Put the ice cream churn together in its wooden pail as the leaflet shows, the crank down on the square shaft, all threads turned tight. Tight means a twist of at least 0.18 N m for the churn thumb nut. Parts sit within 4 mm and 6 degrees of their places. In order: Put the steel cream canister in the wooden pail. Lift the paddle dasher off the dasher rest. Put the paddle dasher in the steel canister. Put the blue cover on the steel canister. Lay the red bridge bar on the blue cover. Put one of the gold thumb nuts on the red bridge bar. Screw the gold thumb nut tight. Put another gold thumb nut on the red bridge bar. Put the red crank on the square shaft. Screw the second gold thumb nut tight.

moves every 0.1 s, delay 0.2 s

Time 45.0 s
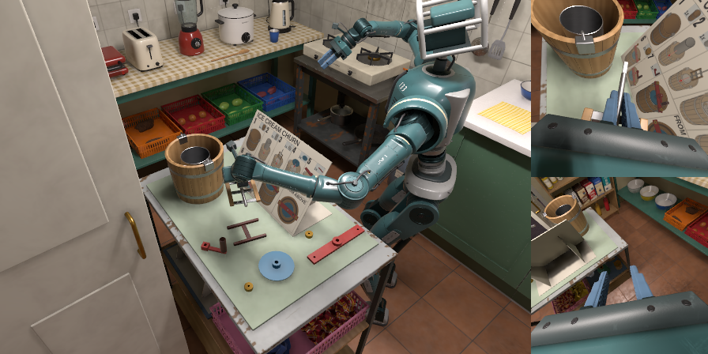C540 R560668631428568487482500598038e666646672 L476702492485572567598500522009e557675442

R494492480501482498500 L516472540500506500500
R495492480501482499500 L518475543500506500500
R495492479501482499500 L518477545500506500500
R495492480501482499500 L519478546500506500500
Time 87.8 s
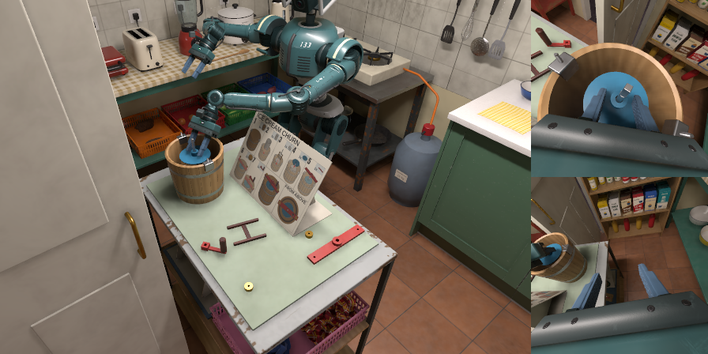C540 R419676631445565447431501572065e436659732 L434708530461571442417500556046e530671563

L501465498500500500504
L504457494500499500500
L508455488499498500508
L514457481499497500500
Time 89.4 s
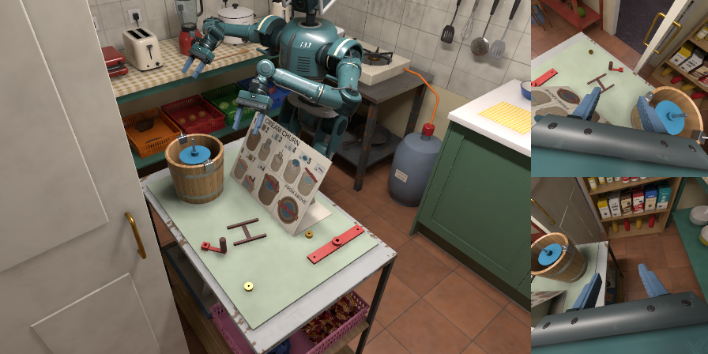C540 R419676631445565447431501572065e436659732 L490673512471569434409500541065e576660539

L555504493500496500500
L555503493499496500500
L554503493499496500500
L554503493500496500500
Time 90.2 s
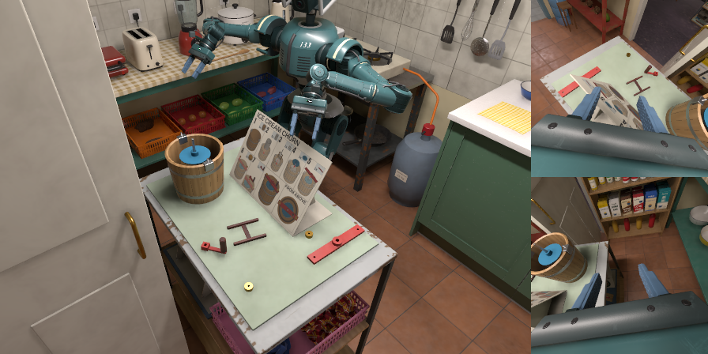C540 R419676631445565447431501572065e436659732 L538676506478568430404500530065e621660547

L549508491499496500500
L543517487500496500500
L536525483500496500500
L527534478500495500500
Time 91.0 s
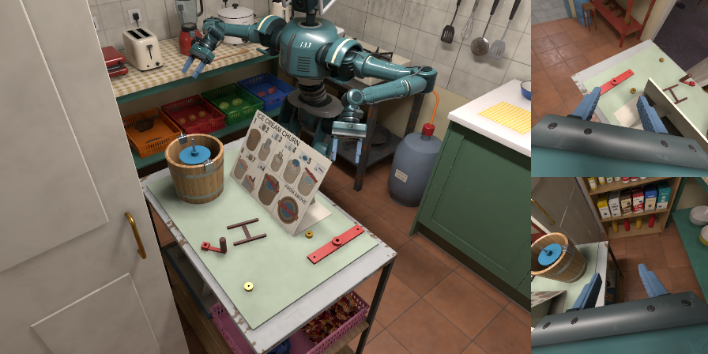C540 R419676631445565447431501572065e436659732 L569694493487566426402500518065e643652565

L509547475499496500500
L507547474499496500500
L503546474499496500500
L495543474499496500500
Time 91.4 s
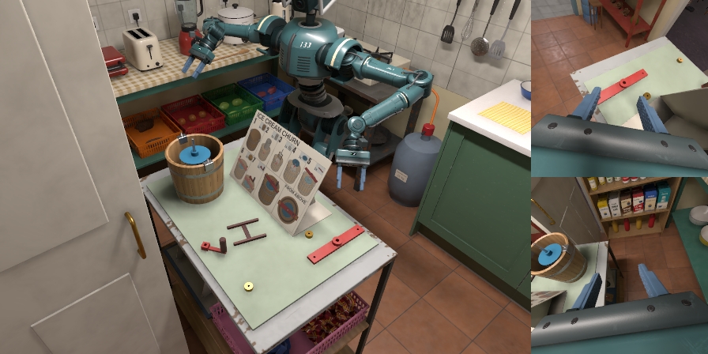C540 R419676631445565447431501572065e436659732 L574717481491565425401500512065e638657559

L487539475499496501500
L481532479500496501500e470520481
L479523483500497500500
L481512488499498500500
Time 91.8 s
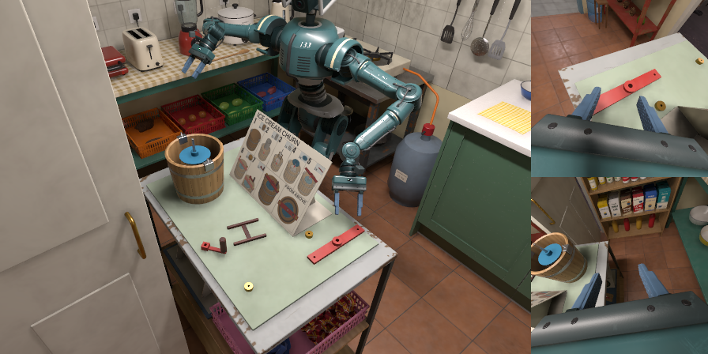C540 R419676631445565447431501572065e436659732 L571733471495565424400500507065e630664553

L488508494
L493503497500499500500
L496502498
hold
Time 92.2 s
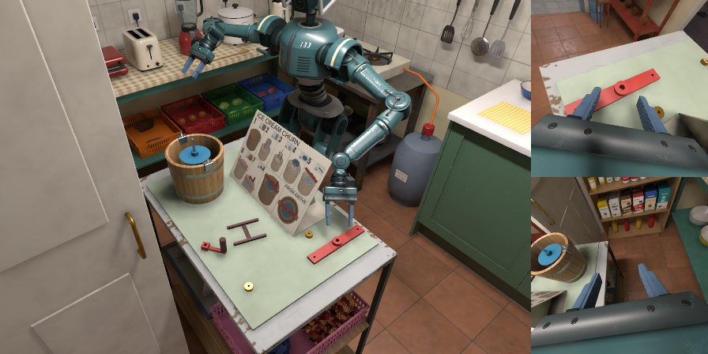C540 R419676631445565447431501572065e436659732 L564738466497564423400500504065e620670548

hold
hold
L499502498
L499505494499501500497
L498509490
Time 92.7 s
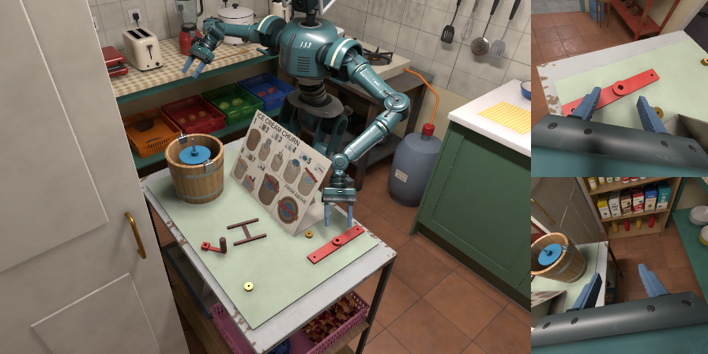C540 R419676631445565447431501572065e436659731 L564739465497564424400500504065e619671547

L498511486499501499497
L497512485
L498512486500501500497
L498510489500501500500
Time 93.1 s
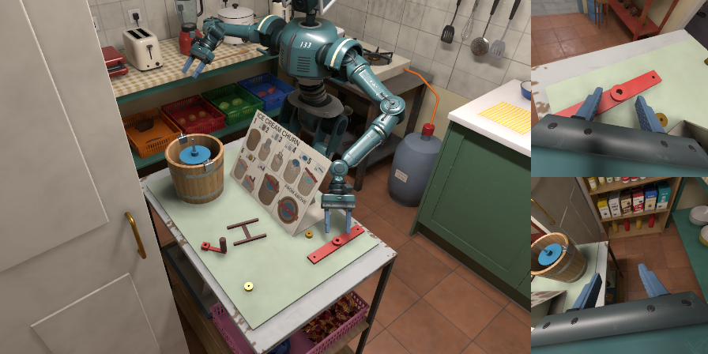C540 R419676631445565447431501572065e436659732 L563744460496563423400501505059e614674546

L499508492
L500506495
L500503497
L500501498
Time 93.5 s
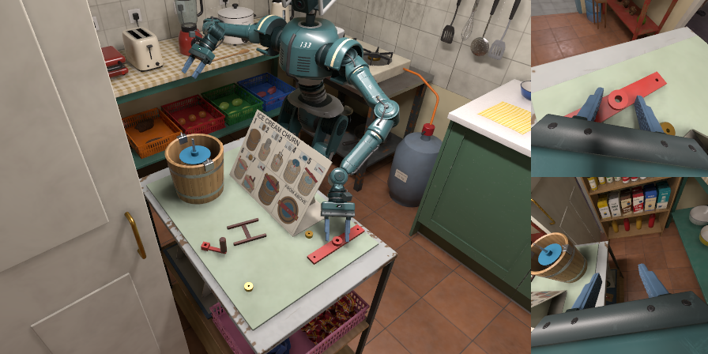C540 R419676631445565447431501572065e436659732 L562747456496563423400501506056e610677545

hold
L500501500500500500460
L500501500500500500460
L500501500500500500460
L500501500500500500460
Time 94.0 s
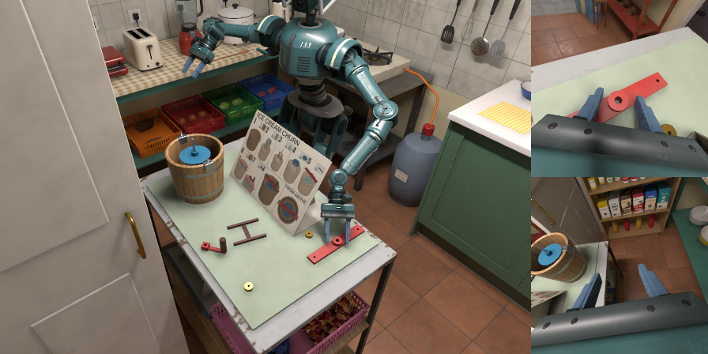C540 R419676631445565447431501572065e436659732 L562747455496563423400501506052e610677545

L499501500500500501466
hold
hold
hold
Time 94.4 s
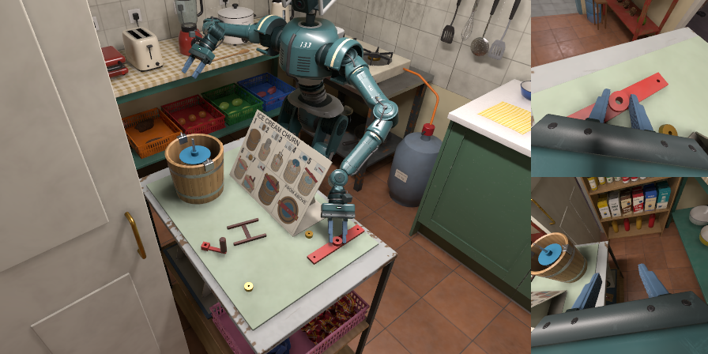C540 R419676631445565447431501572065e436659731 L562747455496563422400501506034e610677545

L499498502
L500493505
L501484507501501500500
L503474507500502500500
L507466503499504500500
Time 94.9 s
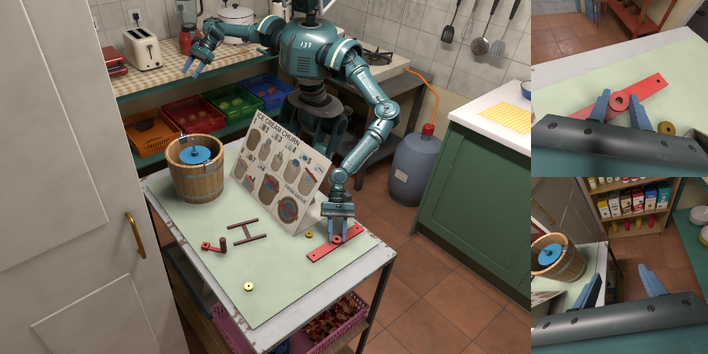C540 R419676630445565447431500572065e436659732 L562746457496564423400501507034e611676545

L512462495499506500500
L516459485499510500500
L518457479499512501500
L519454478499513501500
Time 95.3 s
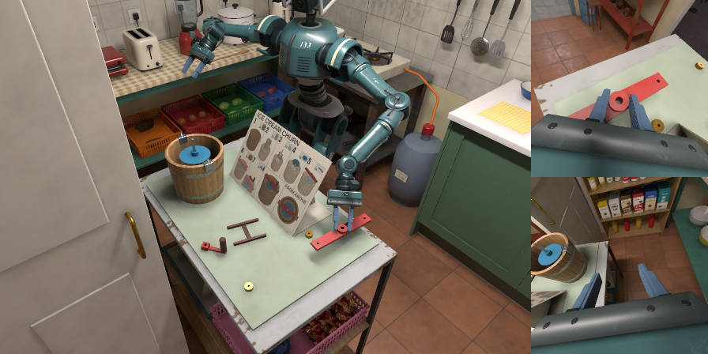C540 R419676630445565447431500572065e436659732 L566732457490564424401501514034e619670547

L515452481499515500500
L506453489498515500500
L496455500498515500500
L484459512499515499500
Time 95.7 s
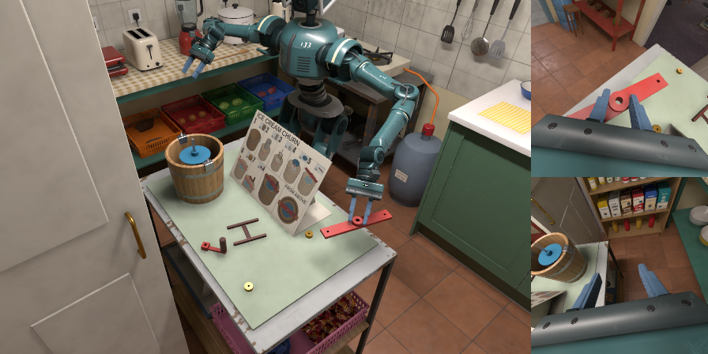C540 R419676630445565447431500572065e436659731 L573713448474564428406500535034e626663550

L474461521499514500500
L468464528499513500500
L467465531499513500500
L465466531500514500500
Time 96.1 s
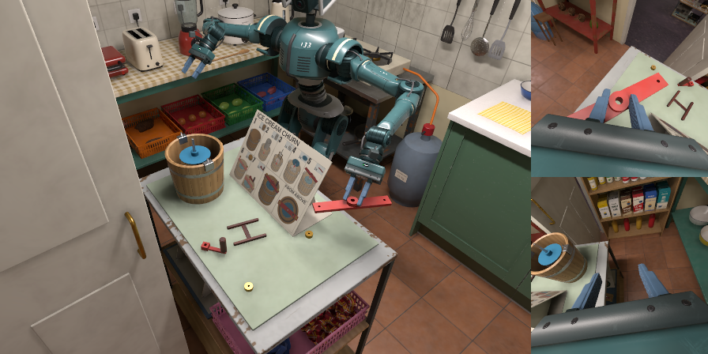C540 R419676630445565447431500572065e436659732 L563695456457564436417501556034e630659553

L465466531500514500500
L465466532499513500500
L465466533499513500500
Re499500500 L465466532500514501500e491494494
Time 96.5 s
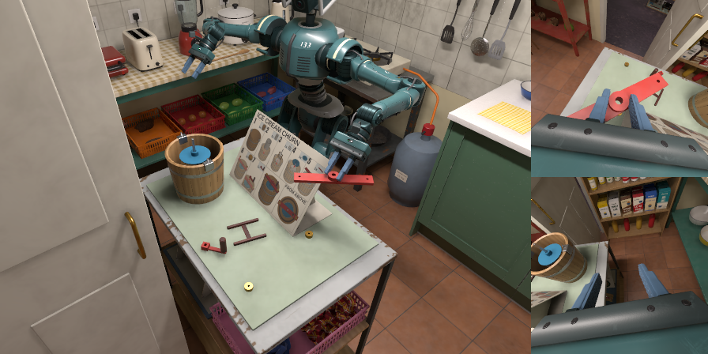C540 R419676630445565447431500572065e436659731 L550682468447564444429501570034e630658553

L466466532500514501500e488494493
L467467532499513500500e486494493
L466467532499513500500
L466466532500513500500
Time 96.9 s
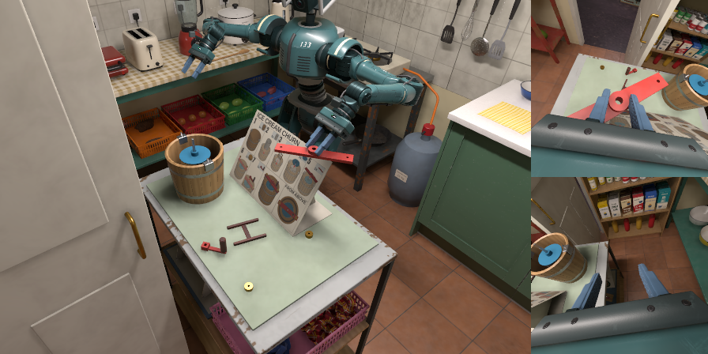C540 R419676630445565447431500572065e436660731 L533666483435564458446501584034e625656549

L467467532500513500500
L466469531500513501500
L465474531500513501500
L463483531500514501500
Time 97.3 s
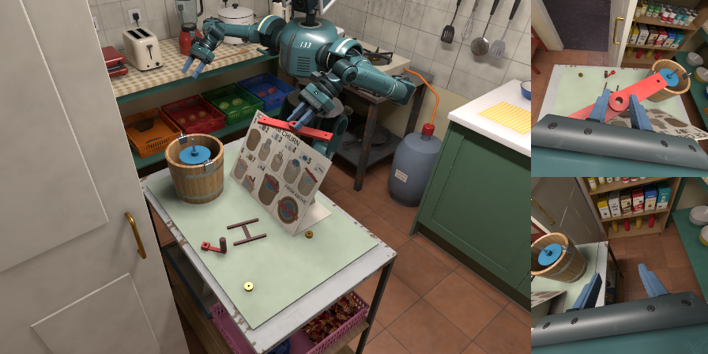C540 R419676630445565447431500572065e436660731 L520654495429564470462501592034e617653546

L460493530500514500500e475494493
L458504529500513500500
L457512528499513501500
L456518527500513501500
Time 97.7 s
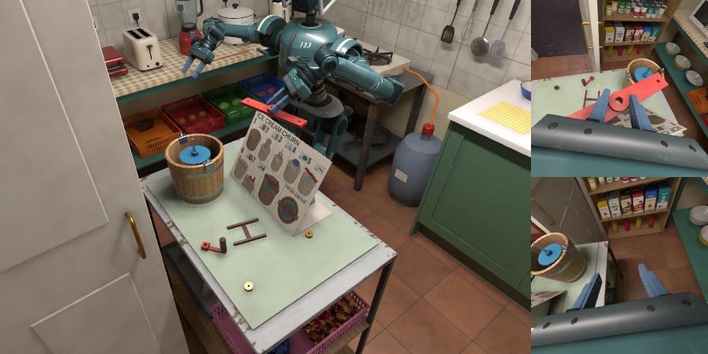C540 R419676630445565447431500572065e436660731 L502649508424564485482501598034e606650542

L457519526500512501500
L457520525500509500500
L457519525500507500500
L458520524
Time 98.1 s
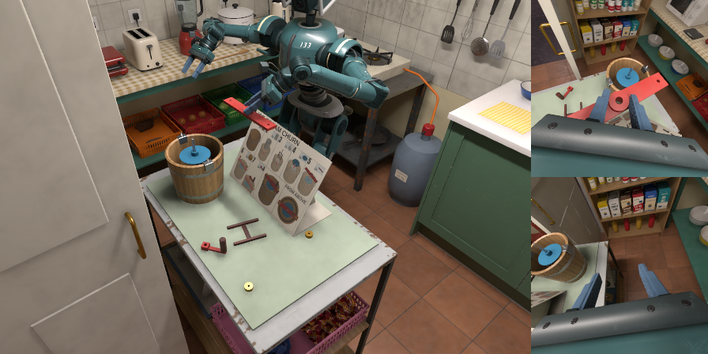C540 R419676630445565447431500572065e436660731 L480658521423564501502502600034e588653539

L459523523500502501500
L461526521
L462528519
L465528518e473507505
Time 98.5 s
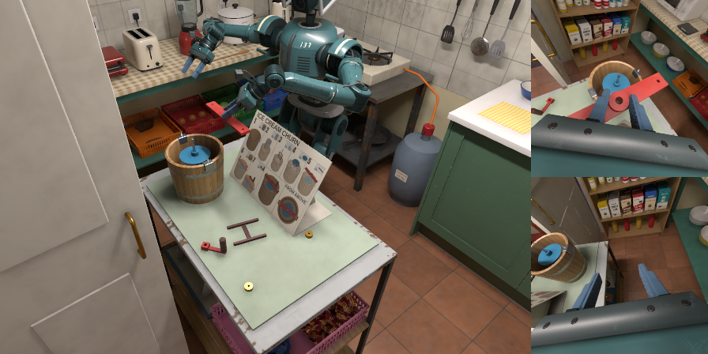C540 R419676631445565447431500572065e436660731 L464667530423564504507502600034e578655539

L470527516e476506505
Re500498502 L478520511
L486513507
L493506504
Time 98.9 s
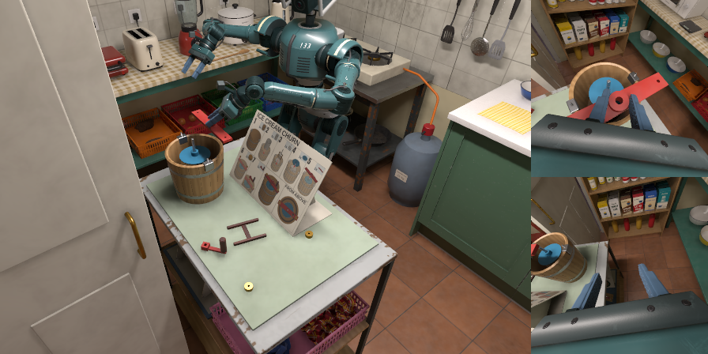C540 R419677631445565447431501572065e436660731 L449681538423564504507502600034e565659541

L496504502
hold
L500499500
hold
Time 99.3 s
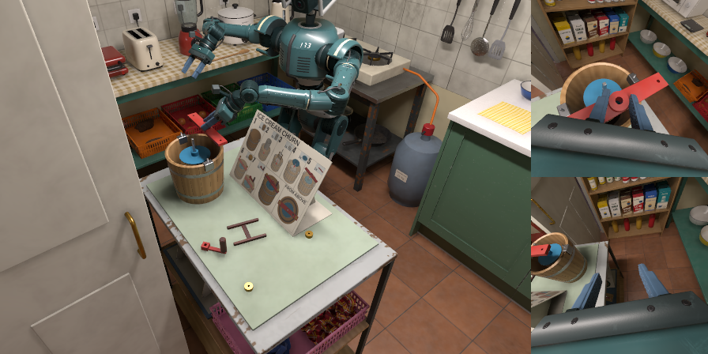C540 R419676630445565447431500572065e436659732 L445684539423564504507502600034e561660543

hold
L500499501
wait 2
L501498500
hold
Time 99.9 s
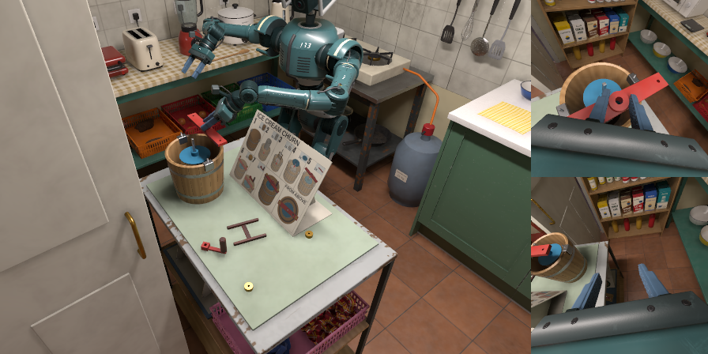C540 R419676631445565447431501572065e436659732 L445684539423564504507502600034e561660543

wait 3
L498499498
L494500496501499501500
L489502494
L484503491
L481503488500499500500
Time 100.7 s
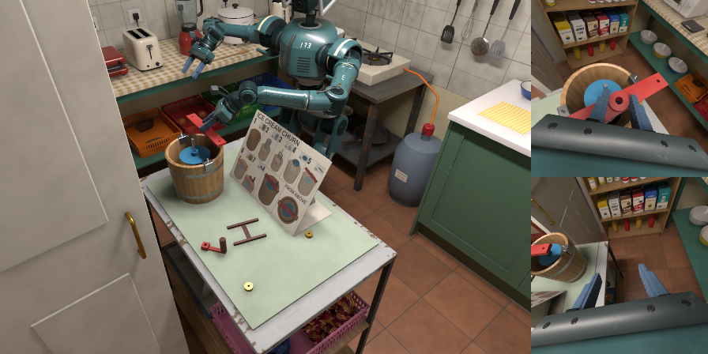C540 R419676631445565447431500572065e436659732 L444684538423563504506501600034e560661543

L482503488
L486503491
L491501494
L495499497
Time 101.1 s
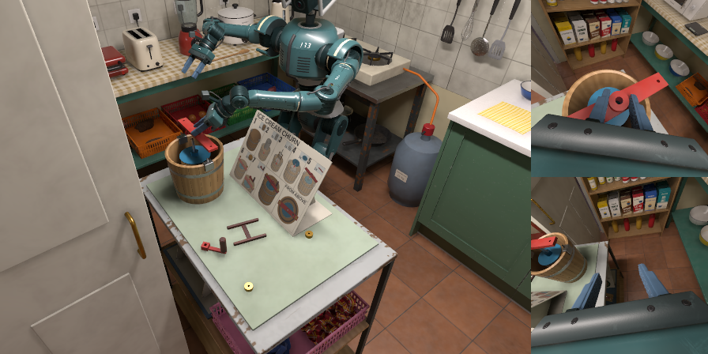C540 R419676631445565447431500572065e436659732 L436686533423564504505501600034e551662547

L498498499
L499498499
hold
hold
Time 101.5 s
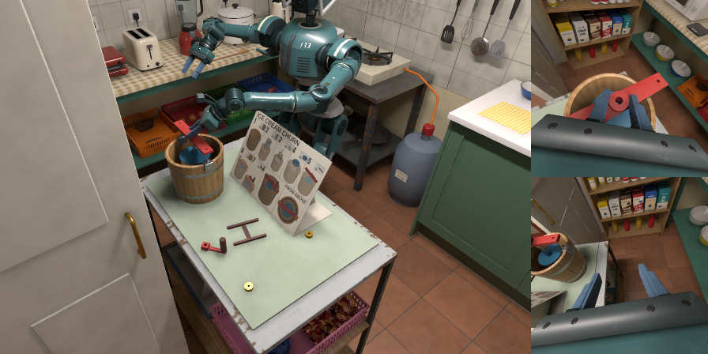C540 R419676630445565447431501572065e436659732 L433687532423564503505501600034e547662549

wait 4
L501499500
L501501501
L500503501
L500504501
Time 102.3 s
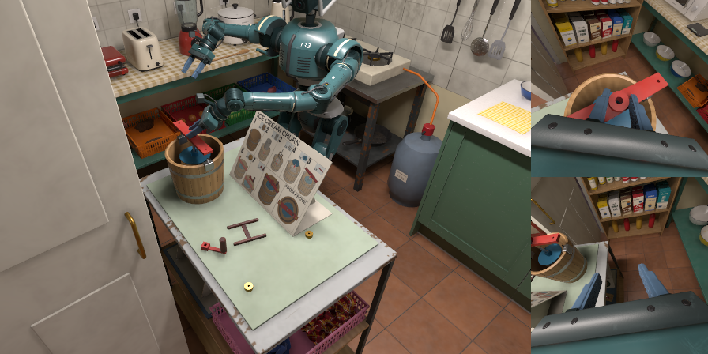C540 R419676631445565447431501572065e436659732 L433687531423564503505501600034e547662549

L501503501
L501503500
L501504500
L501504500
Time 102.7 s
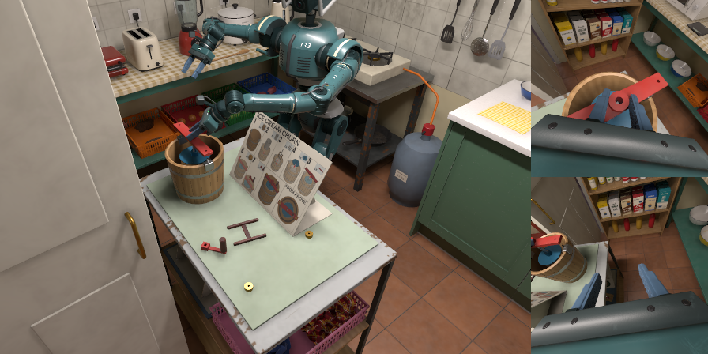C540 R419676631445565447431501572065e436659732 L433690532423564503505501600034e547663549

L501503500
L501503500
L501504500
L501504500
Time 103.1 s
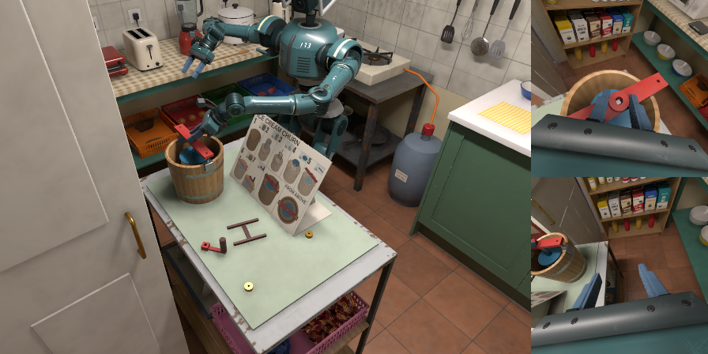C540 R419676631445565447431501572065e436659732 L433692532423564503505501600034e547664549

L501503500
L500503501
L500504501
L500504500
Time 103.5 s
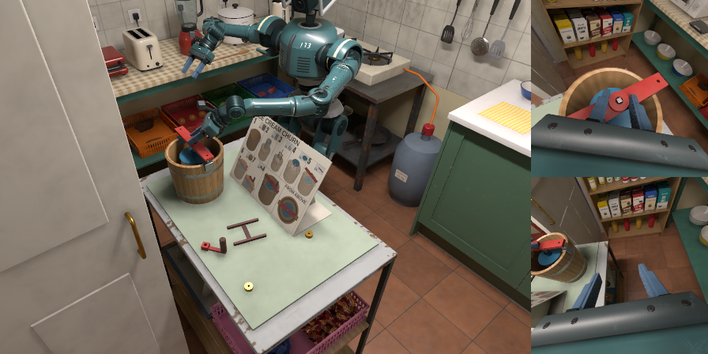C540 R419676630445565447431501572065e436659732 L433694531423564503505501600034e548665549

L501503500
L501503500
L501503500
L500504500
